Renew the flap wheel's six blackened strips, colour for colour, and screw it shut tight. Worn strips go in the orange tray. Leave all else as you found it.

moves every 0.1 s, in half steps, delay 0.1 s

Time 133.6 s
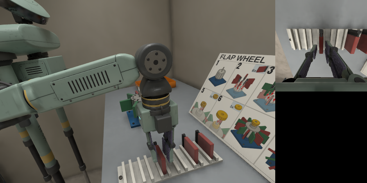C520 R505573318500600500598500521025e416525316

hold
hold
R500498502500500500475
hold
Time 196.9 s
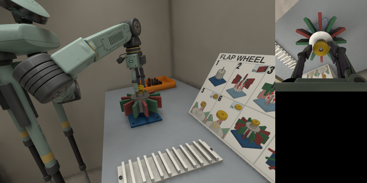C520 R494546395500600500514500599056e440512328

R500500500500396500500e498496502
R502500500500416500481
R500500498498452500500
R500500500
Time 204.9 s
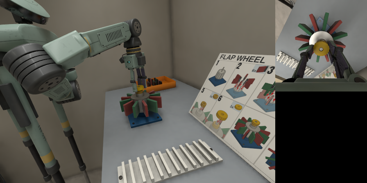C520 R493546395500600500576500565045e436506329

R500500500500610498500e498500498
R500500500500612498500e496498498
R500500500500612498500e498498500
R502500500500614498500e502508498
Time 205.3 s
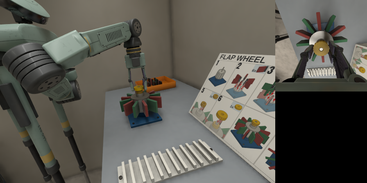C520 R493547395500600500599500490045e436506329

R502500500500612498500e498500500
R502500500500614498500e496496500
R500500500500612498500e500502498
R500500500500612498500e504508498
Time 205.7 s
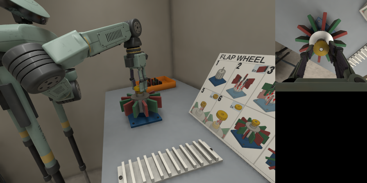C520 R493547395500600500562500421045e437507329

R500500500500614498500e496496500
R500500500500612498500e498496502
R500500500500612500500e502502500
R500500500500608500500e498496502
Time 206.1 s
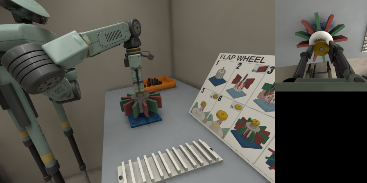C520 R494547395500600500486500401045e436507328

R500500500500586500500e496494502
R500500500500560500500e506508498
R500500500500548500500
R500500500500546500500e498494502
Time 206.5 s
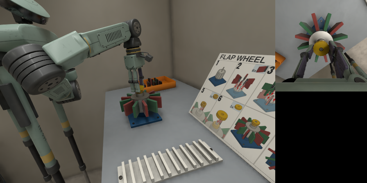C520 R494547395500600500439500420045e436507328

R500500500500544500500e504506500
R500500500500544500500e506510498
R500500500500546500500
R500500500500546500500e490486502
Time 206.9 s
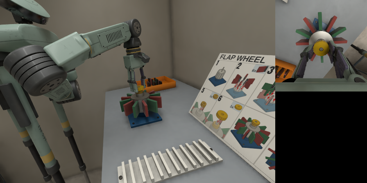C520 R494547395500600500418500443045e437507328

R500500500500546500500e502502500
R500500500500546500500e504508498
R500500500500490500500e496494502
hold
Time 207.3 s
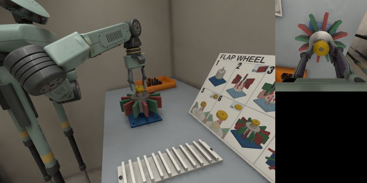C520 R494547395500600500409500459046e436507329

hold
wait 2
R500500500500496500512
R500496500500496500521
R500478500
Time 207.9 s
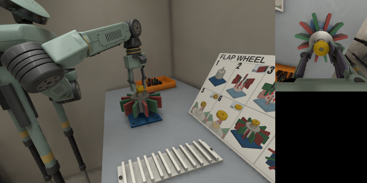C520 R494547395500600500412500453045e436506329

R498456498500496500535e508498504
R492430484e500494502
R485404466e494494498
R494496500500500500500
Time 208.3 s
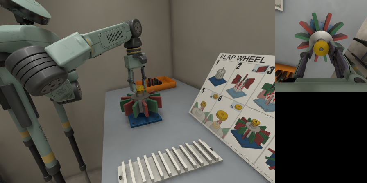C520 R494547395499600500412499452047e437508328

hold
R500496500500500498487
R502500500500500498500
hold
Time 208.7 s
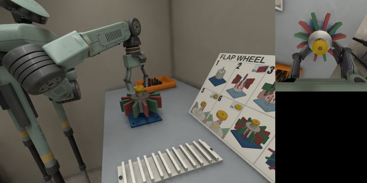C520 R493546395499600500412499452081e437507328

hold
hold
hold
hold
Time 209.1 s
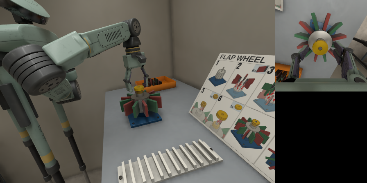C520 R493546395500600500412500452071e437507328

hold
hold
R500500500
hold
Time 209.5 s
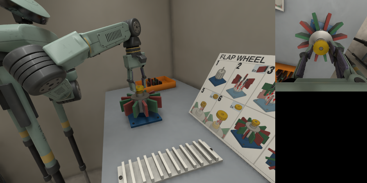C520 R493546396500600500412500452047e437507328

hold
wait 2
R496500498500500500528
hold
R496494498
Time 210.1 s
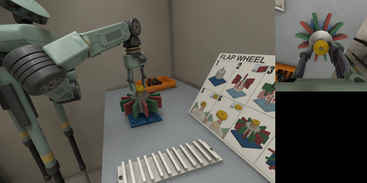C520 R493546395501600500412501452053e436508328

R500484500
R504472500
R502460498500500500511
R494452486e502498502
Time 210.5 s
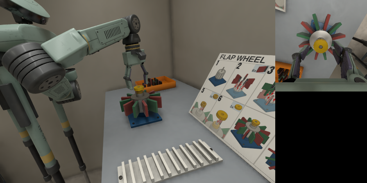C520 R493541395500600501412501452078e436505329

R486450470e490506492
R471464440
R457478411e421510467
R448490395e388498470
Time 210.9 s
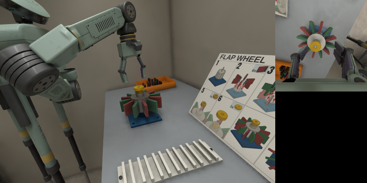C520 R488533384501600501412501452080e428507325

R446496391e380498476
R450500399e396504484
R459500413e414504493
R471500438e440502497
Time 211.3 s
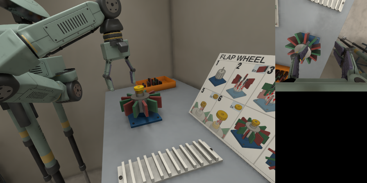C520 R478532363501600501412501452080e406508321

R483500464
R492500484
hold
hold
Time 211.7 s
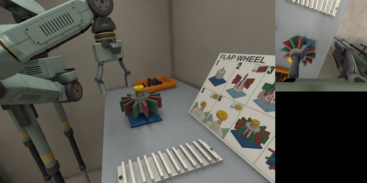C520 R475532358501600501412501452080e401509321

hold
hold
hold
hold
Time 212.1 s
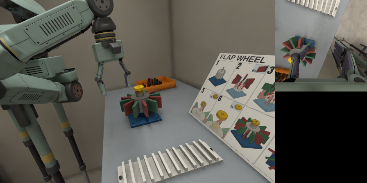C520 R475532358501600500412501452080e401509321

hold
hold
hold
hold
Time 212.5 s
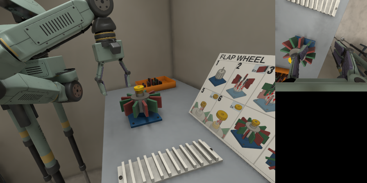C520 R475532358501600500412501452080e401509321

done
